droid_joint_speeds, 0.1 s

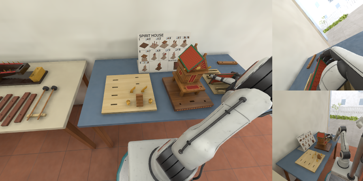R joints 58 30 115 137 54 -98, 566 -537 63, 97 1 -25, 1 -100 0, 136, tips 23 -32 167, 32 133 176, 5 129 178, -21 135 172, -41 158 139. Torso joints 354. Base. Head -4 51. Camera 17 149 615, 63 -4 -78, -7 -100 0

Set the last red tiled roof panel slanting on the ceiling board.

[0.01, -0.10, 0.00, -0.02, -0.11, 0.11, 0.07, 0.000, 0.000, 0.000, 0.000, 0.000, 0.000, 0.000, 0.000, 0.000, 0.000, 0.000, 0.000, 0.000, 0.000, 0.000, 0.000, 0.000, 0.000, 0.00, 0.00, 0.00]
